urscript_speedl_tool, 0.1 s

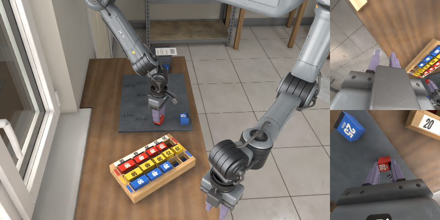R -15 896 972, 0 100 -1, -44 -1 -90, 33. L 149 742 439, 0 100 0, -78 0 63, 30. Base. Camera 946, 1 66 75, 100 -1 0

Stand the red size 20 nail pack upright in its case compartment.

speedl(in_tool([0.000, -0.003, -0.069, 0.00, 0.00, 0.00]), a=5) # right
rq_move(172) # right
speedl(in_tool([0.000, 0.000, 0.000, 0.00, 0.00, 0.00]), a=5) # left
rq_move(173) # left
set_base([0.000, 0.000, 0.00])
